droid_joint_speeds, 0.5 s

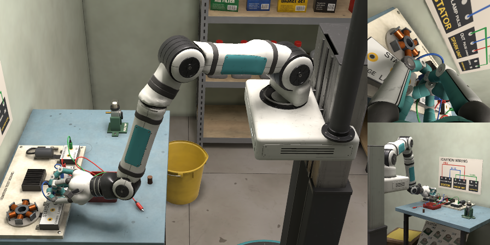R joints -25 68 93 40 -61 70, 771 175 90, 96 -17 -24, -15 -98 12, 9, tips 0 -5 135, -16 5 114, 6 13 134, -8 15 135, 21 8 90. Torso joints 808. Base. Camera 377 1340 1145, -1 -82 -57, -100 0 1

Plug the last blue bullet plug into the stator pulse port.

[0.00, 0.06, -0.05, 0.00, -0.01, 0.01, 1.00, 0.000, 0.000, 0.000, 0.000, 0.000, 0.000, 0.000, 0.000, 0.000, 0.000, 0.000, 0.000, 0.000, 0.000, 0.000, 0.000, 0.000, 0.000, 0.000]
